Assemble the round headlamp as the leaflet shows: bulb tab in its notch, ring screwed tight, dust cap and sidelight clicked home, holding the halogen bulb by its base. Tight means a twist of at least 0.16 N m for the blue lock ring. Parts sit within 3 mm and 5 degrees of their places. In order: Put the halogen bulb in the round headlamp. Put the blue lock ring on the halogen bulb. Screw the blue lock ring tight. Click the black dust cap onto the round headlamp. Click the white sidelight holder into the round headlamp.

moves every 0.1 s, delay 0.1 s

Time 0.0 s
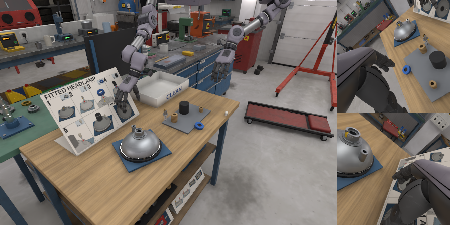C532 R446628474500600500440500420096t515488623i526605624m505606625r484606622l460602603e463544569 L563602503500600500560500580096t515512623i526395624m505394625r484394622l460398603e643518556

hold
Lm500502500
Lm500519499r501511501l500502501
Lm500544485r504542494l505524507
Lm500555462r505563467l511553495
Li500501500m500541456r503551447l512560467
Lm500518469r501522457l507538454
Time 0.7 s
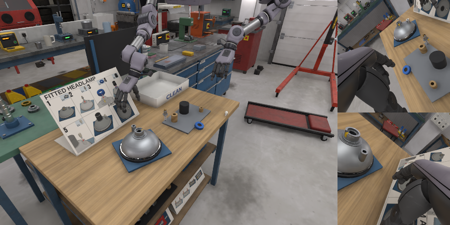C532 R446628474500600500440500420096t515488623i526605624m505606625r484606622l460602603e463544569 L563602503500600500560500580076t515512623i526395624m505447599r489450603l469439606e643518556

Lr500504479l502510466
Li500499500m500501494r500501493l499499485
Li500501501m500500495r500500495l500499494
R498496497 L501501501501504498500t500497501i499508501l500500496
R494490492498500501500 L503502503503509495500t500493501i499512501
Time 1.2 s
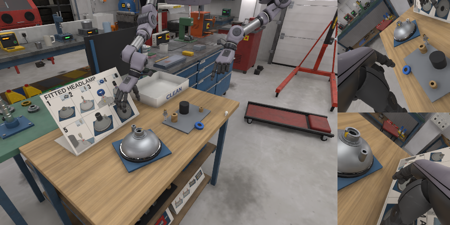C532 R446628474500600500440500420096t515488623i526605624m505606625r484606622l460602603e463544569 L563602503500600500560500580071t515512623i526396625m505457575r489461567l473462561e643518556

R489480485497500502500 L504506506504513494500t500490501i499512500
R486472481496500503500 L504513510505515494500t500489501i499510500
R483466478495500504500 L502519515505517496500t500490500i499510500
R483464477494500504500 L499522518504519498500t500489500i499511500
R484462477494500504500 L498524518503520500500t500489500i499511500
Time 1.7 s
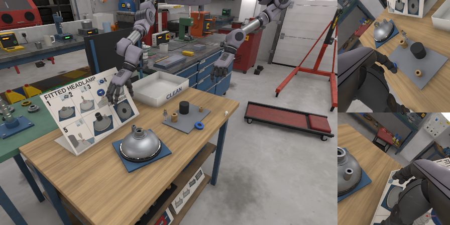C532 R438614465495600493441491420096t515488623i526605624m505606625r484606622l460602603e461539565 L565608509510599506579488560047t515497625i524415626m505457574r489460566l473462560e643519555

R483461478495500505500 L497528522502521503500t500489500i499511500
R484461478495500504500 L495527522500522506500t500490500i500505500
R485460479494500504500 L493525520499523508500t500491500i500505500
R485460481494500504500 L494519515498520509500t500492500i500503500
R486459482494500504500 L495511509497515509500t500498500i499508499
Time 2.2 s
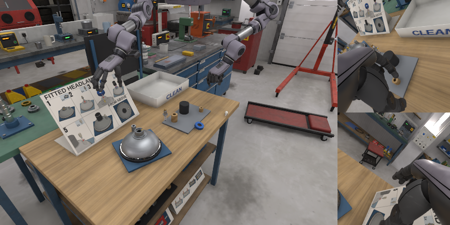C532 R429593452487598482442478422096t515488623i526605624m505606625r484606622l460602603e457530561 L562622520503600504597496524025t515482625i523427626m505457574r489460566l473462560e637533569

R487458482494500504500 L497504504497509506500t501486497i499519495m500500497r500500498l500500498
R488459483495500504500 Lt500499500i500499500m500500501r500499500l500501500
R488457484495500504500 L500500500t499500500m500500501l500500501
R489456485494500504500 Lt499505501r500500501l500500501
R490459487495500504500
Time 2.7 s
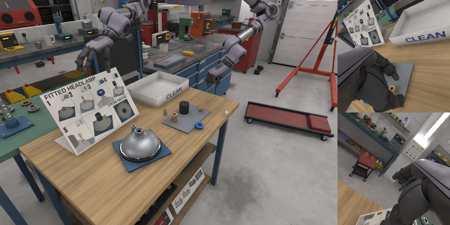C532 R422569442480594472444465425096t515488623i526605624m505606625r484606622l460602603e454521557 L560624521496600500599504513018t515477624i522431625m505457574r489459566l473463560e637533568

R491461487495500504500
R493469490496500503500
R496478494497500502500
R498488497
hold
